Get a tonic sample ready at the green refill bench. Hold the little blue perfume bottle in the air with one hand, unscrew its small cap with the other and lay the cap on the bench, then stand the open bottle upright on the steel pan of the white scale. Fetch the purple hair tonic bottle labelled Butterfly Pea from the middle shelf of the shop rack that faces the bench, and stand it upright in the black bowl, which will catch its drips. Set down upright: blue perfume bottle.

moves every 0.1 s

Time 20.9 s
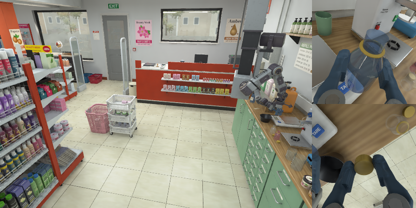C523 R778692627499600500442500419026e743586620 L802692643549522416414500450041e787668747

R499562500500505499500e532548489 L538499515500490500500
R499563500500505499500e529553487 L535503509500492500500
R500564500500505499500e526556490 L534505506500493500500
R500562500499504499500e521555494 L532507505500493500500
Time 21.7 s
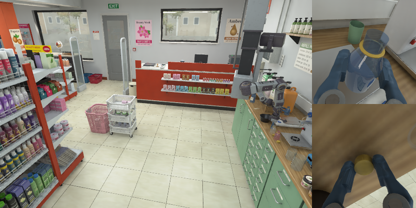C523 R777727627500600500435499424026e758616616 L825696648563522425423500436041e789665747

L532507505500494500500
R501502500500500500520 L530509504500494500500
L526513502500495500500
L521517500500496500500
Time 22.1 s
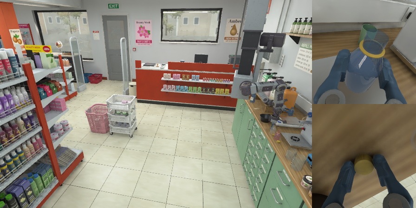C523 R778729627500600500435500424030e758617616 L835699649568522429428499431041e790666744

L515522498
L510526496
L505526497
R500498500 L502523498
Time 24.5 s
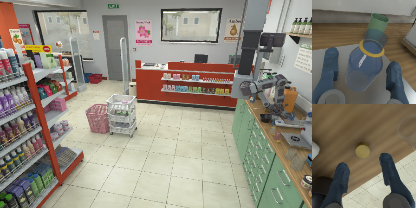C523 R776717627500600500435500424046e755606615 L838710649569523431429500429072e789670739

R454480493499500498500 L468483529511500511500e499478542
R458479487497500496500 L468481529513502513500
R471480478493500491500 L472479526515503514500
R482481472490499487500 L474478523516504516500
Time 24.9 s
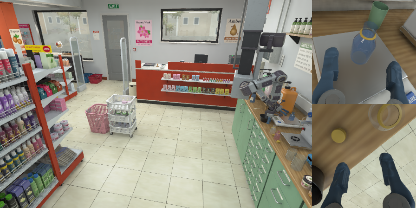C523 R762710623505600496435500424046e750596614 L828705658564541435429500430072e789661752

R491482468487499484500 L474477523517504516500
R496481465486499483500e492487505 L475477523517504517500
R499481464485499483500e494492498 L476478524518504517500
R500481463485499482500e496496496 L478479524517503516500
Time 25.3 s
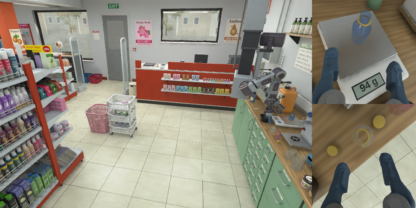C523 R760704612523596481436501423046e747591615 L819697665551563442425499434072e792649758

R501481462485499482500 L486485520514502511500
R501482464486500483500e502503502
R500487475490500488500e503504501
R500493486
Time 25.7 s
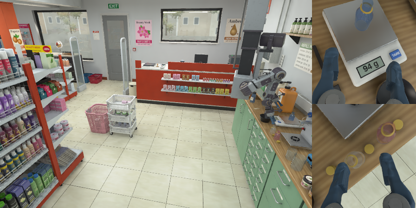C523 R759698601540586467436500423046e747591614 L816693670544574449424500435072e795644757

hold
hold
hold
hold
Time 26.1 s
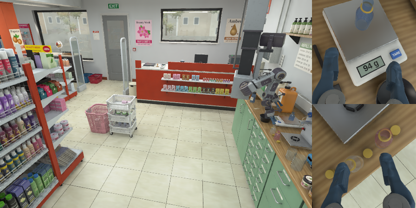C523 R759697600542584466436500423046e747592614 L816693670543574449424501435072e795644757

B498498497
B493494490
B485487479
B477479468
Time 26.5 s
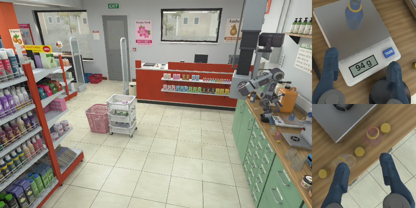C523 R751697596540584464433500426046e741592612 L811693664541574448421501439072e794644753

B469473457
B463468449
B457463441
B453460435
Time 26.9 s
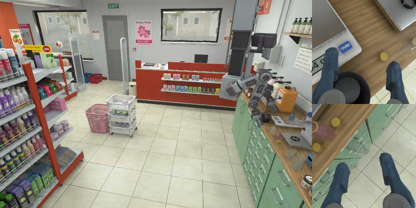C523 R716697584534584458422500437046e712592602 L786693642532575442412501452072e784644734

B449458431
R500500501 B448457429
B448456429
B449457430
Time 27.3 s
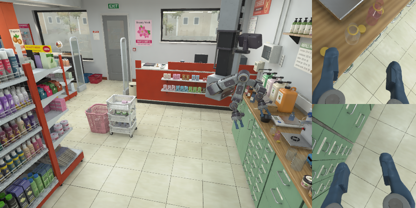C523 R667697578524584452411500455046e667592596 L748693620519575436404501472072e766644710

B451459433
B455462438
B460466445
B466471453
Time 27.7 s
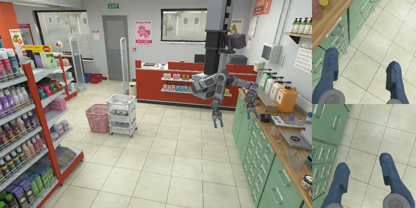C523 R626697581515584448404500472046e628592599 L712693608508575434401500489072e746644693

B473477462
B481483473
B489490484
B496495493
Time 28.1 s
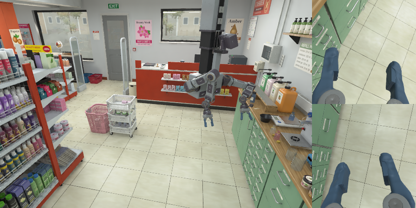C523 R610697585512584447402500479046e610592603 L698693605503575433400501496072e736644686

B498493492
B498484483
B495473471
B493462460
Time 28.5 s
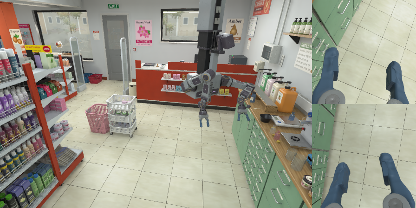C523 R601697583509584447401500483046e600592602 L690693600500574433400501501072e730644679

B491454451
B489447443
B487441437
B486437432
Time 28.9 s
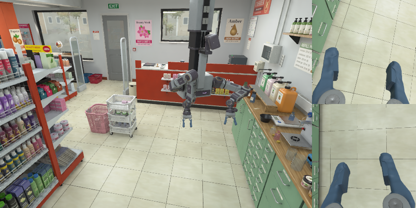C523 R557697582499584446400500502046e566592601 L648693582487575435402501520072e706644655

B486434429
B485433428
B485434429
B486437431
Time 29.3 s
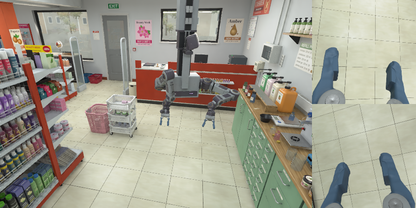C523 R509697591487584447403500524046e522592607 L598693571473575439409500540072e671644630

B487441435
B489446442
B491453449
B492461458
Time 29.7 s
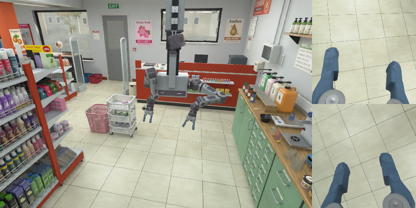C523 R474697605479584450408500540046e487592620 L558693571463575444417500555072e638644616

B494470467
B496480478
B499490489
B502495494
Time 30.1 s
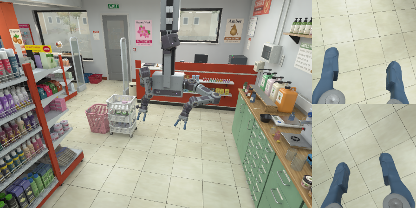C523 R463697612476584452411500545046e474592627 L544693572460575446420501560072e624644612

B506491489
B510481478
B515471467
B519462457
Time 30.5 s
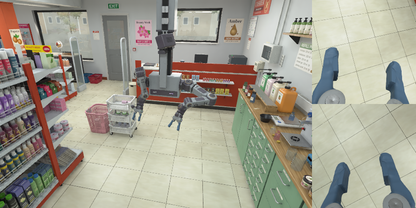C523 R449697614472584454414500551046e464592628 L527693569456575450425501566072e612644604

B522455449
B525448442
B527443436
B528440432
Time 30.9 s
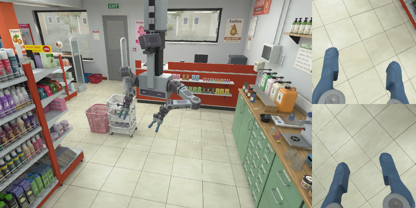C523 R413697623464584459425500566046e433592634 L482693565448574458438501578072e575644586

B529439430
B529439429
B528439431
B527442434
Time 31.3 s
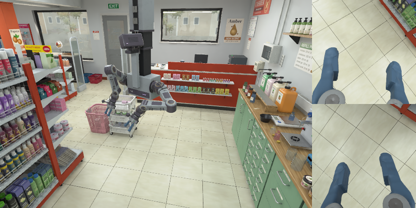C523 R376697643457584467440500580046e396592649 L431693571441574470455501589072e526644572

B526446438
B523452444
B520458452
B517466461
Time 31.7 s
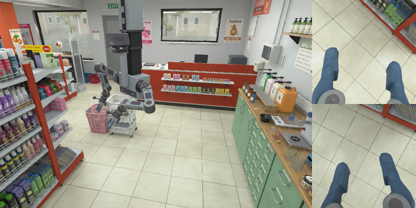C523 R350697663452584475454500589046e370592667 L393693584437575480470500595072e485644569

L502500500 B513475471
B509484481
B504493491
B505498494
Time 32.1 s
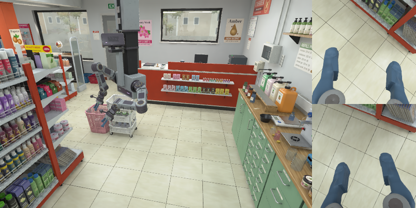C523 R343697670451584477458500591046e361592675 L382693588436575483475501597072e469644570

B512496487
B522491475
B532486464
B541482454
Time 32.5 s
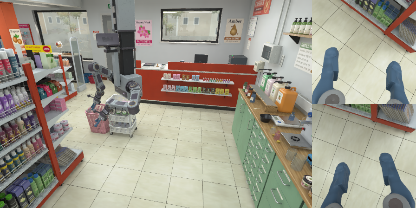C523 R332697674449584481466500594046e353592677 L364693590434575488483501599072e453644565

B548478446
B553475440
B557473435
B560472431
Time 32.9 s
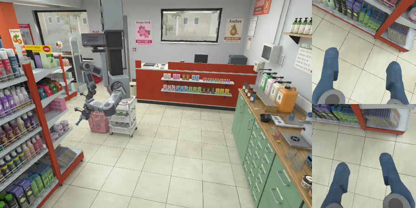C523 R307697688447584491483500599046e329592686 L323693599433575500501501600072e409644558

B562471429
B561470429
B560471430
B557473434
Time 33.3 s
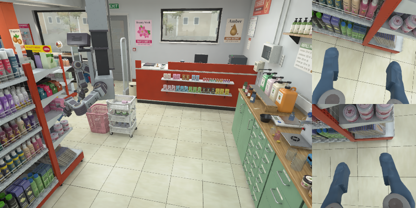C523 R282697709446584502505500600046e304592703 L280693619435575515522500597072e355644561

B552476440
R501500500 B546479447
B539482455
B531486464
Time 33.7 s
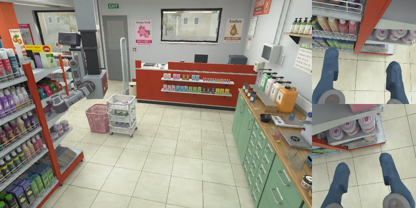C523 R268697727447584510520500598046e287592719 L251693638438574524537501593072e314644571

B523491474
B513495485
hold
hold
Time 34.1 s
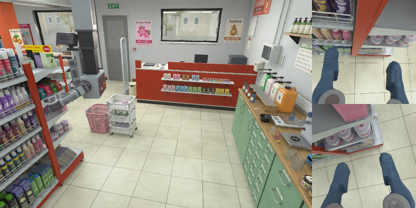C523 R265697732447584513523500597046e282591725 L245693644439575526540501592072e301644575

hold
hold
hold
hold
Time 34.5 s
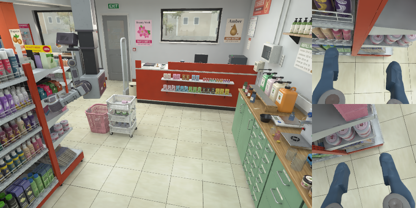C523 R265697732447584513523500597046e283591724 L245693643439574526540501592072e302644575

L493496498502499507500
L486493496505497515496
L482490494507495521500
L480488492507495523495
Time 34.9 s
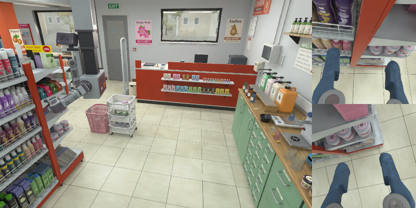C523 R265697731447584513523500597046e283591724 L241691643427563528537501593067e306646573

L480487491507494524500
L479486490507494524500
L480486489507494525500
L480487488507494525496
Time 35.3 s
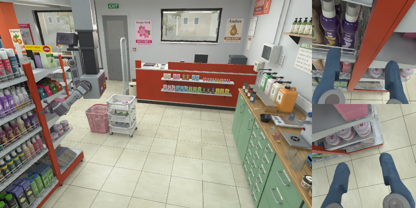C523 R265697732447584513523500597046e282591724 L234687640413539528532502595065e312650571

L480487489507494525500
L480487489507494525497
L480487490507494525500
L482487491507494524500e496527517
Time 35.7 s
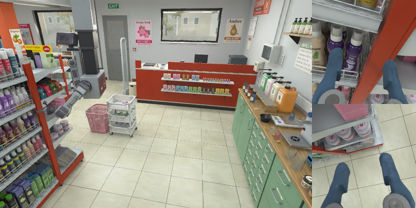C523 R265697732447584513523500597046e283591724 L227683637404512525525501597060e312658575

L488491493505495517500
L494495496
hold
hold
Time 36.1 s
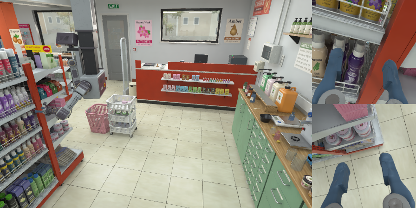C523 R265697732447584513523500597046e283591724 L225681636402501522522500598060e311662578

L500499500500500501500
L500500500
L500500500
hold
L490505501500502499490
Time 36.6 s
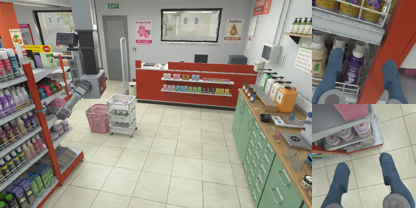C523 R265697732447584513523500597046e283591724 L225681636402500522522500598060e311663578

L474515502499505496500
L458523504498508494480
L450527505498509493500
L448526507498508494500
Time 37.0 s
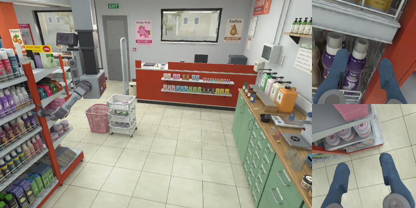C523 R265697732447584513523500597046e283592724 L212688638405505530530500595041e305663582

L449521510
L453515511
L461508511500501498500
L472503509
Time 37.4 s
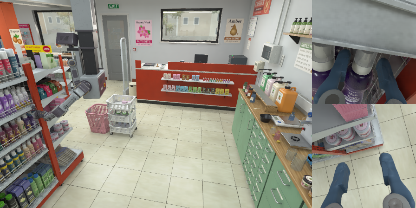C523 R265697732447584513523500597046e283592724 L197693642406508533534500594040e296664592

L483500505
L491500503
L496500501
hold
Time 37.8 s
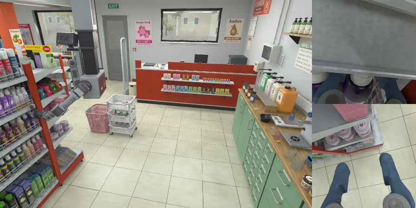C523 R265697732447584513523500597046e283592724 L194693643406509533534500594040e293664596

hold
hold
L500500500500500500475
hold
hold
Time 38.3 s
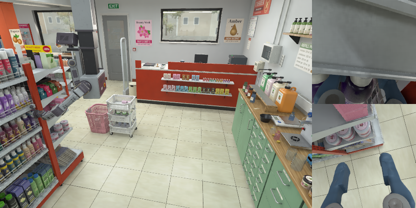C523 R265697732447584513523500597046e283591724 L194693643406509533534500594034e293664596

hold
hold
hold
hold
